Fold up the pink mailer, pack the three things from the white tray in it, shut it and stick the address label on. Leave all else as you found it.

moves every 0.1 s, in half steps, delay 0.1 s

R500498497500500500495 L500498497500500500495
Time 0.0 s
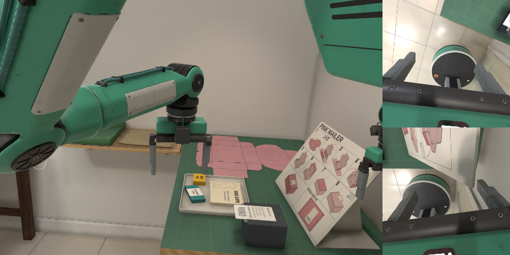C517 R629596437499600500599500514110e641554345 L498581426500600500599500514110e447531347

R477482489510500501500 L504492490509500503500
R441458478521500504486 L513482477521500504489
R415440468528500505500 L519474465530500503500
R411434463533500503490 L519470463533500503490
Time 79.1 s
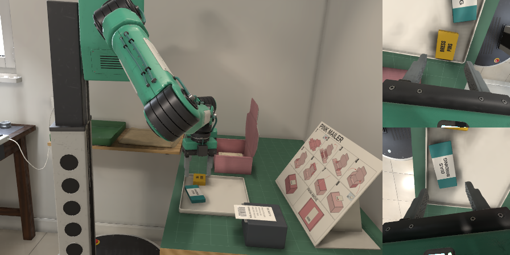C517 R513620509500600500597500525069e493543422 L517621543500600500400500505070e467588619

hold
R499528501 L500526500e491504495
R500556497500498500500 L500556497
R498568496 L498568496
R500564497 L500566497
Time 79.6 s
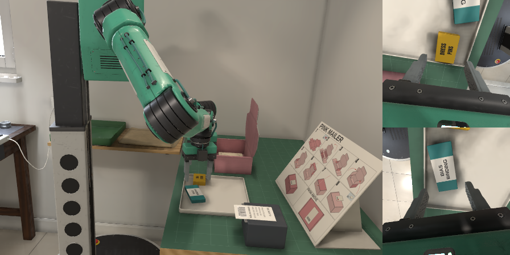C517 R513628509500600500597500526069e492547423 L517629543500600500400500504070e464589619

R500558500 L500560500
R497548500499500499487 L499548501500500500486
R496528502 L497528503
R494510500501500499500
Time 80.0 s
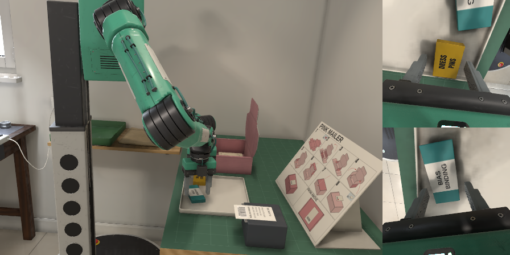C517 R513640509500600499596500526056e491551426 L517641543499600501400499505056e463589618

L499500501499500499500
hold
hold
R499498501500500500487 L499496501500500500485
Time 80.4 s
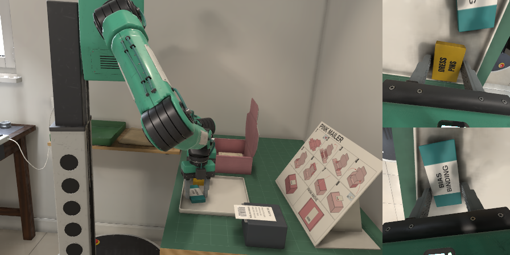C517 R513641508500600500596500526056e490551425 L517642543500600500400500505056e463589618

hold
R499496501
hold
R499490501500500500493 L497490500500500500492
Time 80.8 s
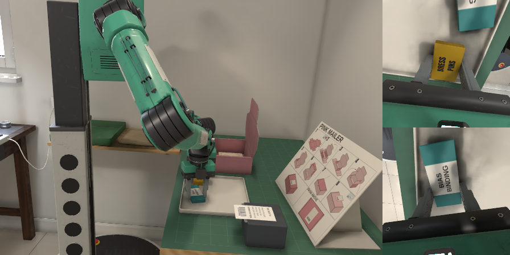C517 R513641508500600500596500526048e490551425 L517642543500600500400500505047e463589618

R499454501500500500504 L497454500
R499420501 L499420501
R497438503 L499438501
L499476501
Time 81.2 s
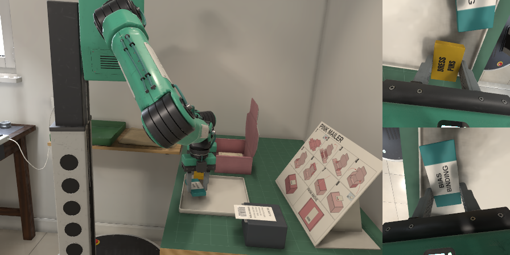C517 R513629508500600501596500526048e491546423 L517630543500600500400500505047e465589619

hold
hold
hold
R497496500
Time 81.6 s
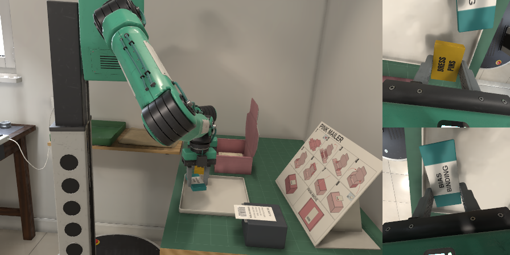C517 R513629509500600500596500526048e491546423 L518630543500600500400500505047e465588618

hold
R499498501
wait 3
L499500504
R497498503
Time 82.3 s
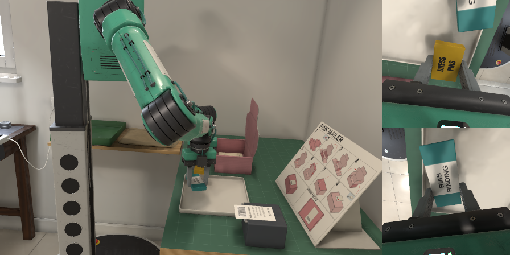C517 R513629508500600500596500526048e491546423 L517630543500600500400500505047e465588619

hold
hold
hold
R515474533500504500500 L515474531
R535452565500508500500e548516545 L532452563
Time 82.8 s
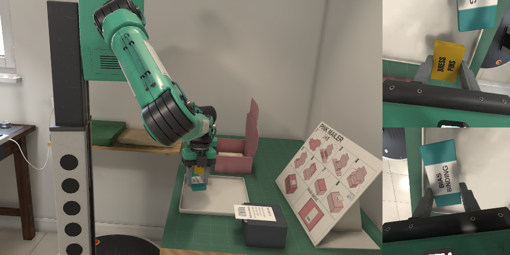C517 R514627511500600501597500525048e493547424 L519628545500600500400500505047e465588620

R545446583499510499500 L541448579
R544456582497510500500 L541456579
R544470585500510500500 L542472581
R547486588501510499500 L544486585
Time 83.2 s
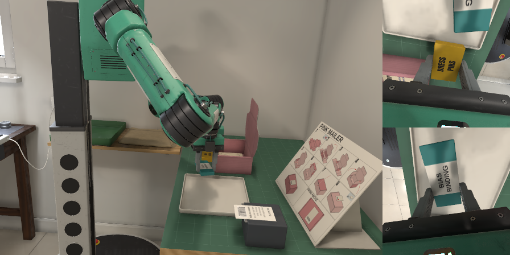C517 R523619526500600500598500519048e505553438 L527620560500600500400500505047e470586631

R547496590500512500500 L544496585
R548496592500514500500 L545496586
R548496592500512497500 L546496589
R550496590500512497500 L546496589
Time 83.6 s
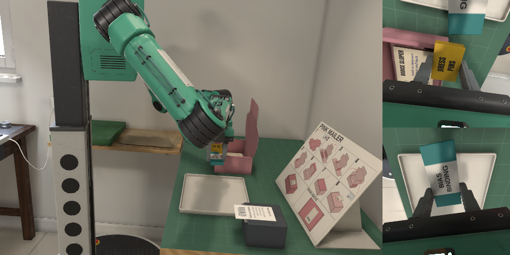C517 R534618545499600500599501510048e513559457 L537619577500600500400500505047e472582643

R548496589501512499500 L545496586
R548496589501512499500 L544498585
R547496590500512500500 L545496586e508482538
R547498588500512500500 L544500585
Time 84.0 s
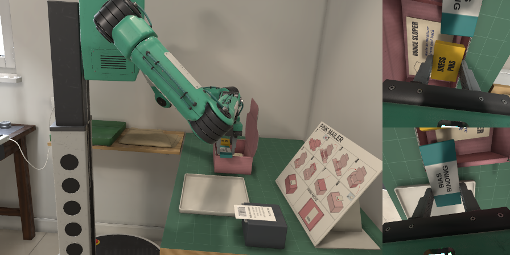C517 R546618566499600500600501500048e520561477 L548619598500600500400500505047e474578653

R543514586501508499500 L541514585
R535534579 L535536579501498499500
R520570549 L520568549
R505592515 L503592517
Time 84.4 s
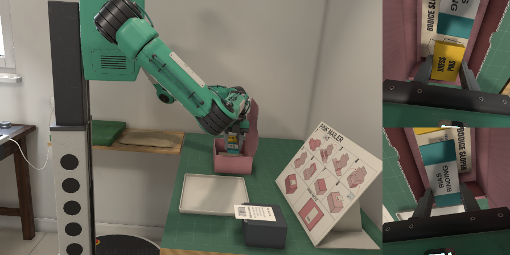C517 R553623582499600500600501497048e522562495 L556624613500600500400500504047e474576658

R498578496 L497576497
R498546493501500499510 L497544494500500497510
R497518497501500499506 L498516496499500499505
L497504497500500500500
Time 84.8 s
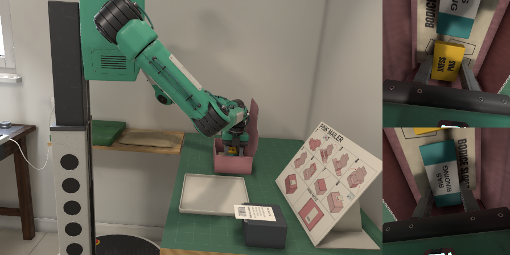C517 R554637582500600500600500496058e518566498 L556638614500600500400500504057e472578656

R499498499 L499498499
R497494497500500500512 L496494499500500500512
R494464497e514486494 L494464497
R493430499 L493430499
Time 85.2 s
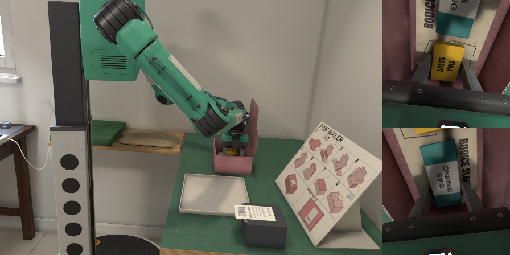C517 R553636582500600500600500496066e519565496 L555638614500600500400500504052e472577657

R493414499 L492414500
R493422499 L492420500
R494448500 L496448499
hold
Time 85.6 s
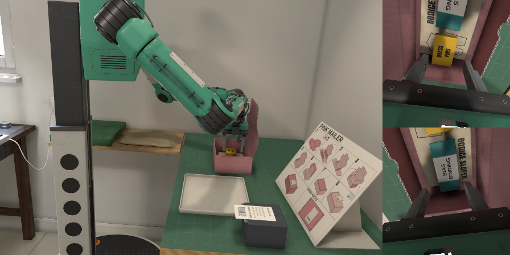C517 R552620582500600501600500497066e523561494 L554621614501600500400501504064e473575660

hold
hold
R499498499
hold
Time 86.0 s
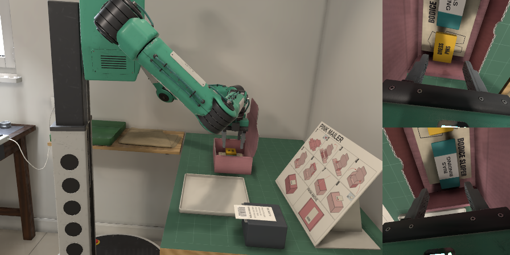C517 R552619582500600500600500496066e523561494 L554621614500600500400500504064e474575660

hold
hold
hold
R498498496 L498498496
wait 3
R497458468506500500495 L498456531494500500495
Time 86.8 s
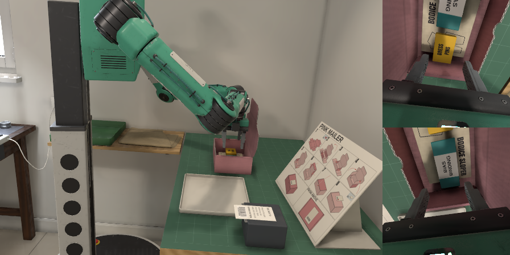C517 R552619582500600500600500496066e523561493 L554620614500600500400500504064e474575660

R495416435514500500484 L499414565486500500486
R494394418518500498500 L500394579482500499500
R497398421518502501491 L503400573483498501491
R527406430517516502500 L532406565483486503500e530444550
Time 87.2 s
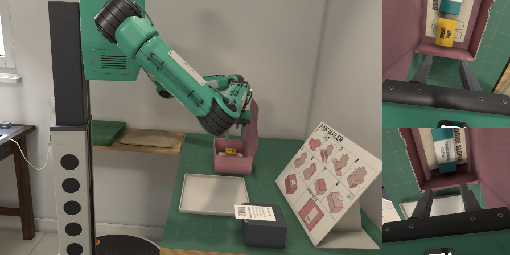C517 R551603569501599510600499496042e523557473 L554604627500599490400500504041e472569672

R563418441517524505489 L567418551483476506489e556436531
R595444460516506501500 L597442533485494502500
R605468475513482495500 L605466513486518495500
R569484488508480494500 L569484502491520495500
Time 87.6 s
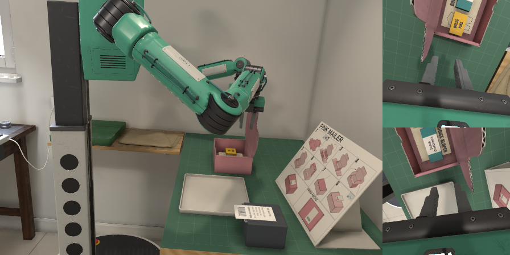C517 R566588558501598522599501490030e525550465 L570589636499598478400498498030e486557674

R523492496
L496498499
hold
R497498500
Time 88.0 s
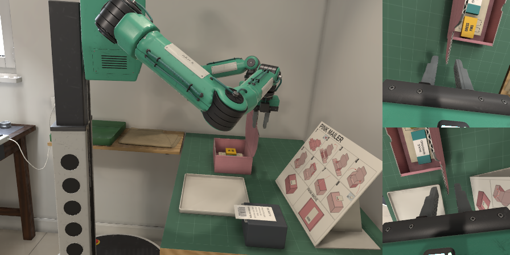C517 R572587558501597524600499497030e525549464 L576588636499597475400500504030e488556673

hold
R503500500 L501502499
hold
L499500499
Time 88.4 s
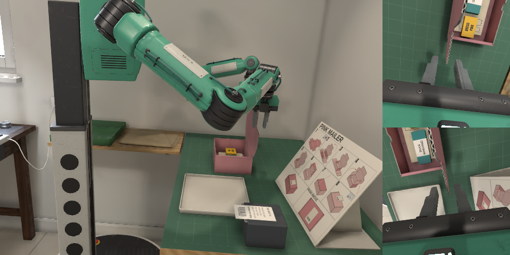C517 R573587558501597524600500497030e525549465 L576588636499597476400500504030e488556672

hold
hold
R499500499
R499526504500500500496 L498522493500500500496
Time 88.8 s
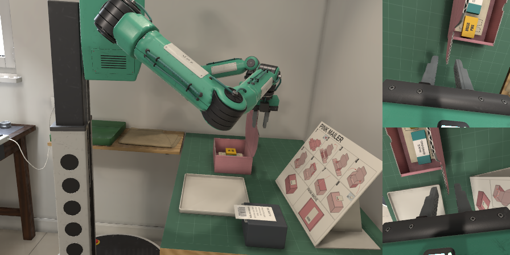C517 R572587558501597524600499497030e525549465 L576589636499597476400500504030e488556672

R498572517 L498568482
R496580519500500500494 L495580479500500500490
R496544510 L497546489
R499506501
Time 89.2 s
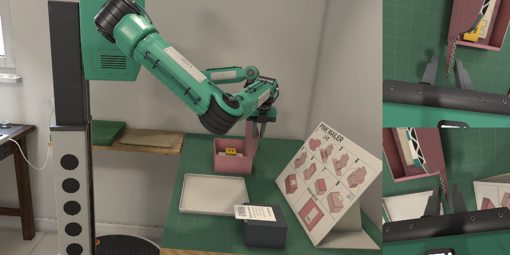C517 R573600561501597524600500497020e523554468 L576601633499597476400500504026e487560669

hold
R496498499500502500480 L496496499501498499480
R497500500500506500500 L496498499500494500500
R492500500500520500500 L493498499500478500500
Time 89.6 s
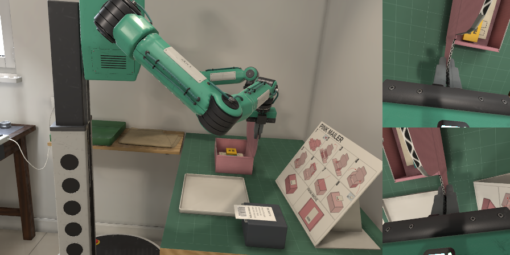C517 R572600561502597524600500495002e523554468 L576601633500597476400500502002e486560669

R483500503499544499500 L483498498499456499500
R476500505500560497500 L477498495500442497500
R475500507500564497500 L474498492500438497500
R476500511501564499500e486524515 L476500491499434499500
